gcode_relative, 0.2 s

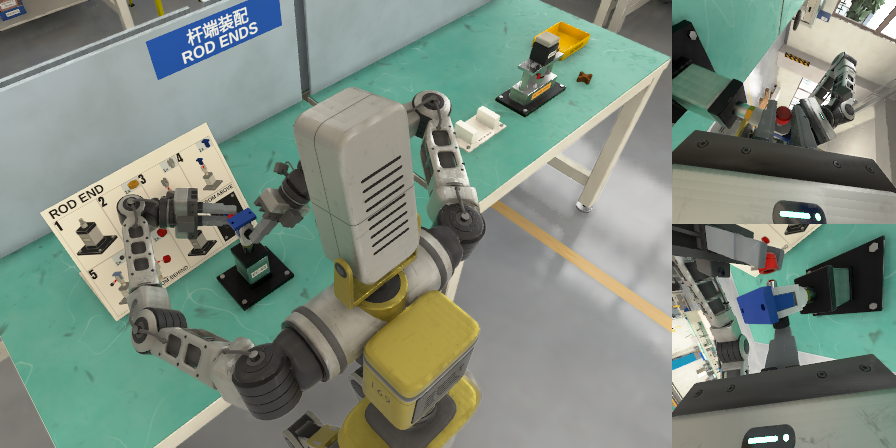R 376 25 200, 23 66 -71, -2 -73 -69, 0. L 469 29 195, -55 -81 -20, -1 -24 97, 21. Base. Camera -299 364 1100, 50 -41 -76, -66 -75 -2

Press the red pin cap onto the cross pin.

T2 G91 G1 X-0.6 Y-0.3 Z-0.3 A-0.1 B0.3 C-0.2 S10.8
